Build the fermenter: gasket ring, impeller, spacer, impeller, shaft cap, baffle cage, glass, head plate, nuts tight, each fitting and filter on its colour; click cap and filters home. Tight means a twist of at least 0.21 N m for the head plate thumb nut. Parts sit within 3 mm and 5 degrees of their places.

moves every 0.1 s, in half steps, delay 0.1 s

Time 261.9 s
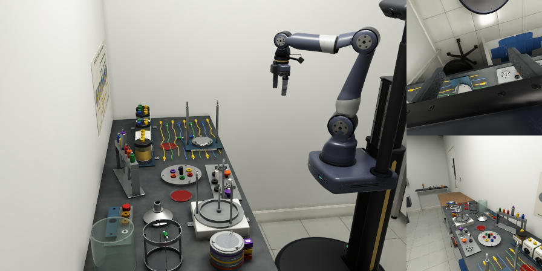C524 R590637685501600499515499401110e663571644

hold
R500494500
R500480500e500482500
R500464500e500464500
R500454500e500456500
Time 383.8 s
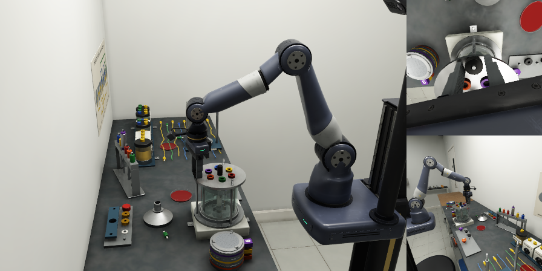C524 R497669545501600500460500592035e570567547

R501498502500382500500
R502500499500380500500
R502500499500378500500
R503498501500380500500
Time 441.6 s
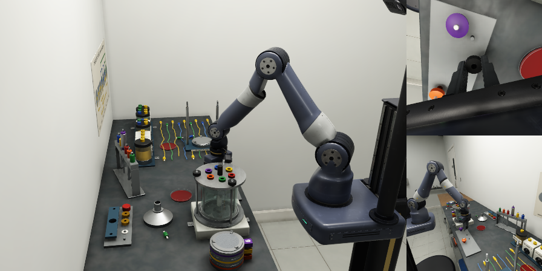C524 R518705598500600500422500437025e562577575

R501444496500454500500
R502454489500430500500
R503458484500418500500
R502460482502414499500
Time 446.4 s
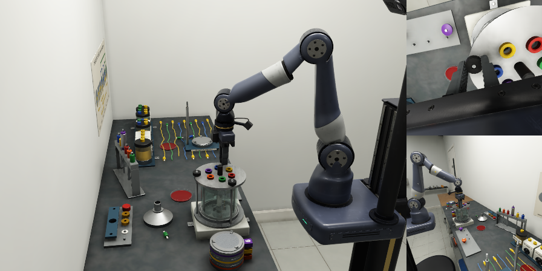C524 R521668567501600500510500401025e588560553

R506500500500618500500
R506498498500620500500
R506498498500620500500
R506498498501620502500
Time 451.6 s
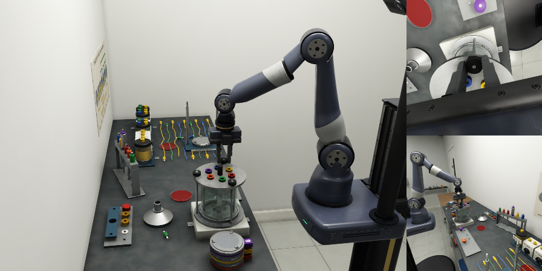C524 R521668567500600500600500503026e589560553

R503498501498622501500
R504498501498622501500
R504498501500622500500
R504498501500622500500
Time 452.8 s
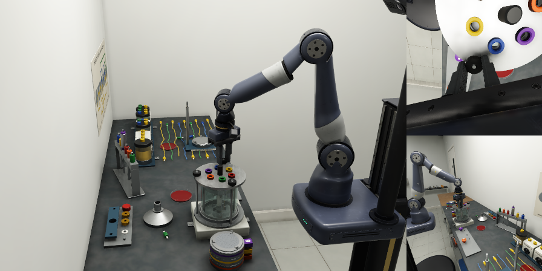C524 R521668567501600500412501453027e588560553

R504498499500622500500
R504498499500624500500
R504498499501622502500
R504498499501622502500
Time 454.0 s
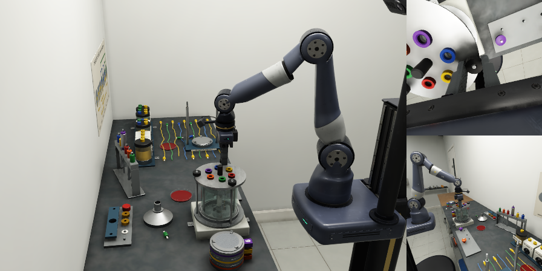C524 R521668567501600500495500600026e588560553

R502498499500500500509
hold
hold
R501500502500472500500
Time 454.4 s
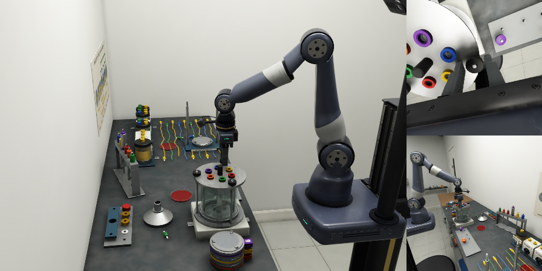C524 R521668567501600500495500600035e589560553

R501500502500426500500
R500500500500392500500
R502500499500382500500
R502498499500380500500
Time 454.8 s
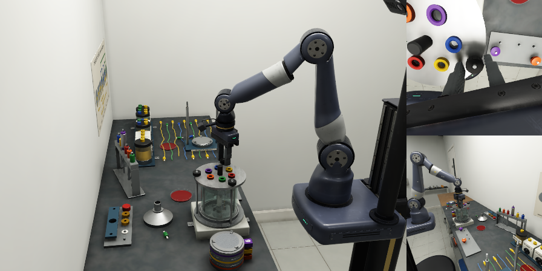C524 R521668567501600500441500581035e589560553

R501498502500380500500
R501500502500380500500
R500500500500380500500
R502500499502380499500
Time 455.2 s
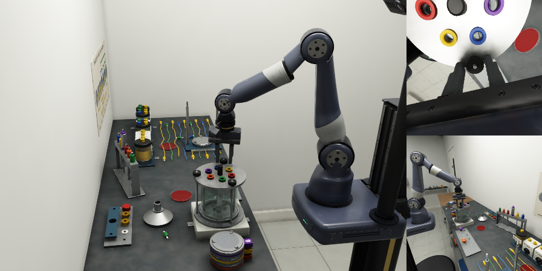C524 R521668567500600500400500504035e589560553

R502498499502380499500
R501498502499378498500
R501500502499380498500
R500500500500382500500
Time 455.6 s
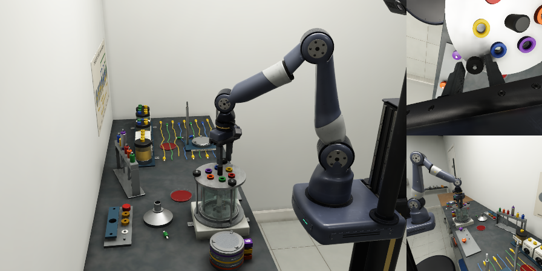C524 R521668567501600500444500417035e588560553

R500500500500382500500
R500500500500380500500
R503500501500380500500
R503498501500378500500
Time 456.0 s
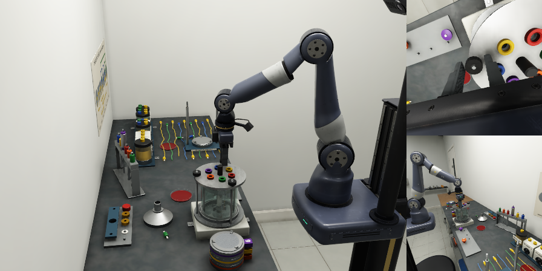C524 R521668567501600500518500402035e588560553

R501498502500380500500
R500500500502380499500
R500500500502380499500
R502500499500380500500
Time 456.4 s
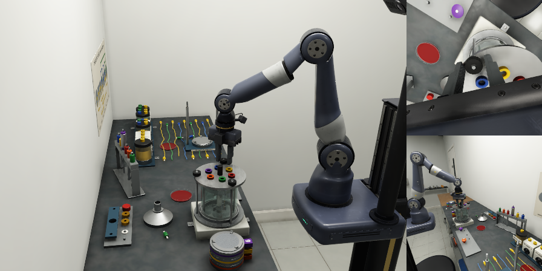C524 R521668567501600500588499453035e589560553

R503498501500380500500
R501498502500406500493
R500500500500454500500
R500500500500488500493
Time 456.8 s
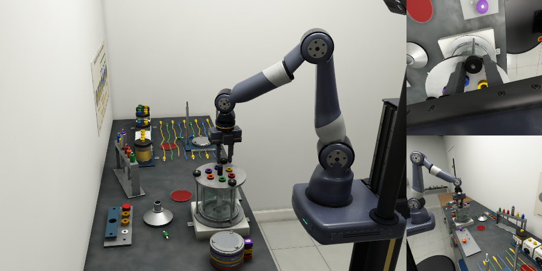C524 R521668567500600500597500525029e589560553

R502500499500500500493
hold
R503500501500502500493
R503500501500528500504
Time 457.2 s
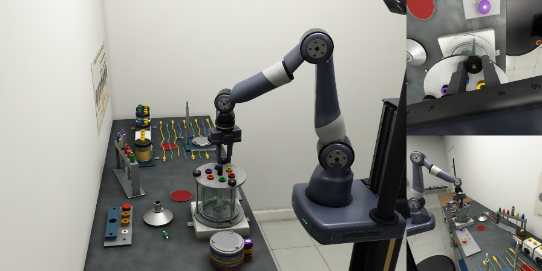C524 R521668567500600500596500527027e589560553

R503500501500574500500
R503500501500608500500
R503500501500620500500
R503500501500622500500
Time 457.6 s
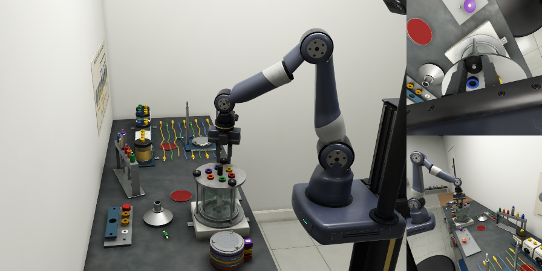C524 R521668567501600500595499470027e589560553

R504500501500622500500
R504500501500622500500
R504500501500622500500
R504500501501622502500
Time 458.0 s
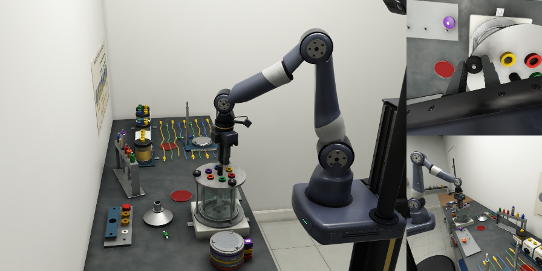C524 R521668567501600500536500407027e588560553

R504500499501622502500
R504500499500622500500
R504500499498622501500
R504500499498624501500
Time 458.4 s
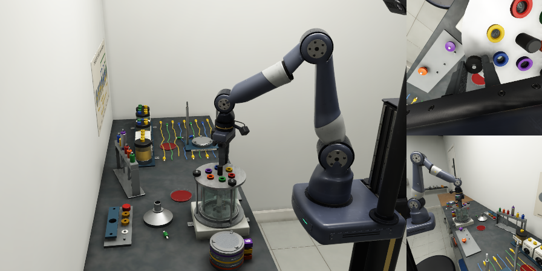C524 R521668567501600500450501413027e588560553

R504500499498622501500
R504500499498622501500
R504500499498622501500
R504500499498620501500
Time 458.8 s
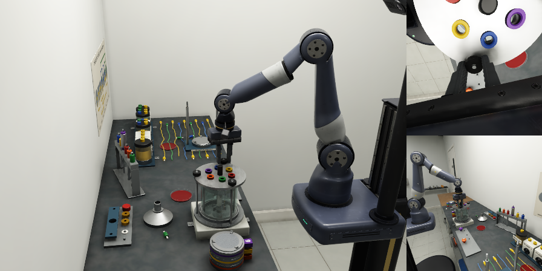C524 R521668567501600500401501485027e588560553

R504500499498622501500
R504500499500624500500
R504500499500624500500
R502500499501620502500
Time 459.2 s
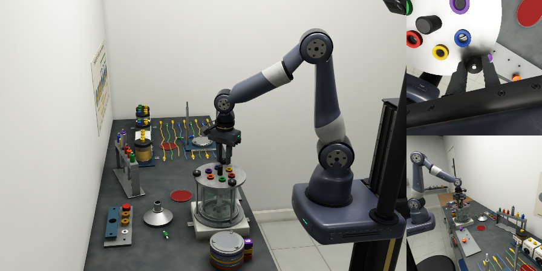C524 R521668567501600500427501569027e588560553

R502500499501620502500
R502500499501596502500
R502498499500548500500
hold
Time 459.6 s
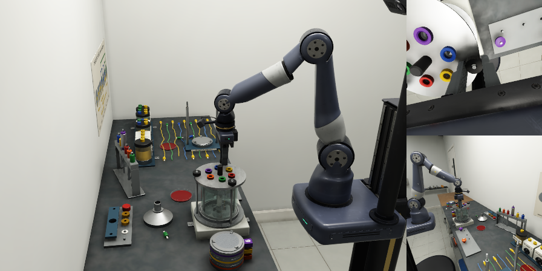C524 R521668567501600500493500600027e588560553

hold
R502498499500500500510
R502498499500500500508
hold
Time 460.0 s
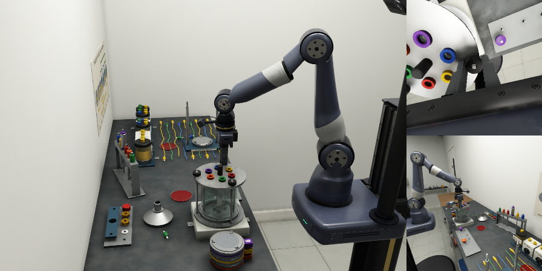C524 R521668567501600500495500600035e588560553

hold
R501500502500492500500
R501500502500450500500
R502500499500406500500
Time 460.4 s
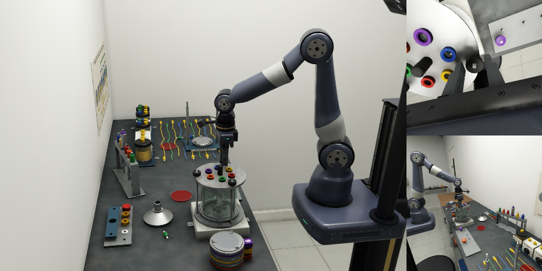C524 R521668567501600500488500599035e588560553

R502500499500386500500
R500500500500380500500
R501500502500380500500
R501498502500380500500
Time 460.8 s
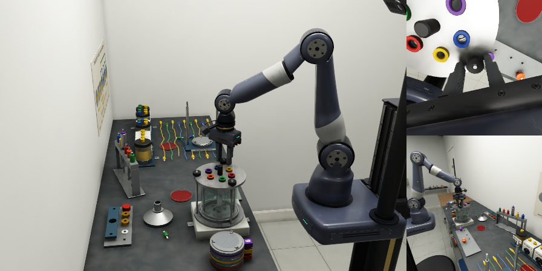C524 R521668567501600500418500557035e588560553

R502498499500380500500
R500500500500380500500
R500500500500378500500
R501500502502380499500
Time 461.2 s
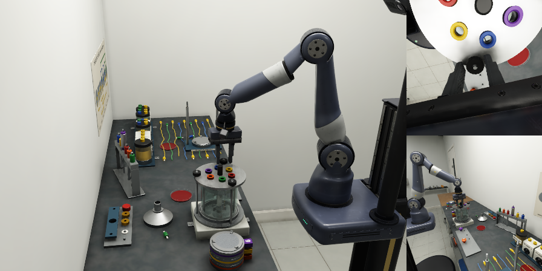C524 R521668567500600500404500471035e589560553

R503498501502380499500
R502498499499380498500
R500500500499380498500
R501500502500380500500
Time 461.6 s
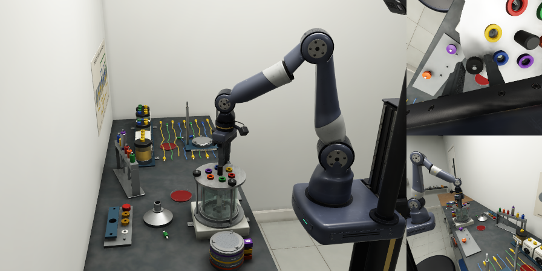C524 R521668567501600500462500407035e589560553

R501500502500378500500
R502500499500380500500
R500500500500380500500
R500498500500382500500
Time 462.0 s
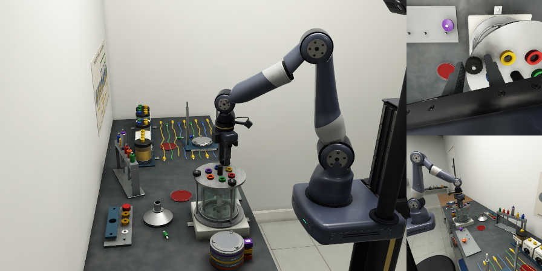C524 R521668567501600500549499413035e588560553

R501498502502382499500
R503500501502380499500
R502500499500380500500
R500500500500382500500
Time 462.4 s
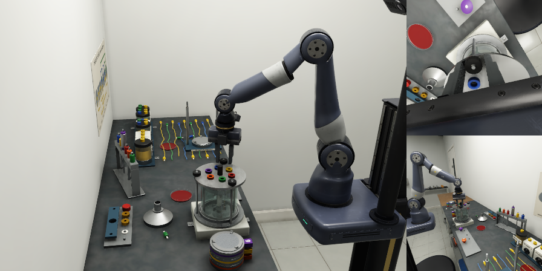C524 R521668567501600500599499484035e588560553

R501500502500380500500
R501500502500388500493
R502498499500430500500
R502498499500476500500
